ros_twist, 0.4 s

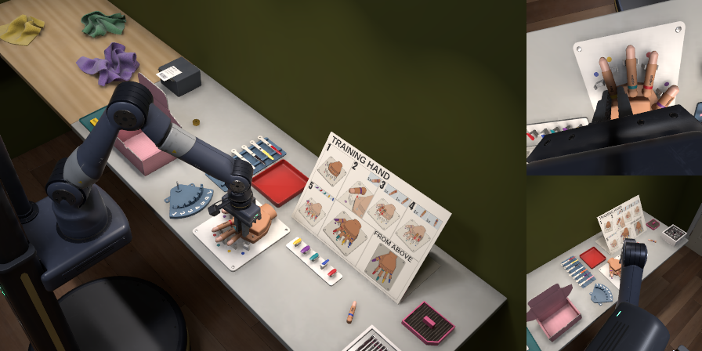R 381 -357 60, 0 -1 -100, -11 99 -1, 14. Base. Camera -308 -1240 1444, 46 52 -72, 75 -66 -1

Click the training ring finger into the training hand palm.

twist: {linear: {x: 0.005, y: 0.012, z: -0.018}, angular: {x: 0.00, y: 0.00, z: 0.00}}
gripper: {position: 0.000}
cmd_vel: {linear: {x: 0.000, y: 0.000}, angular: {z: 0.000}}
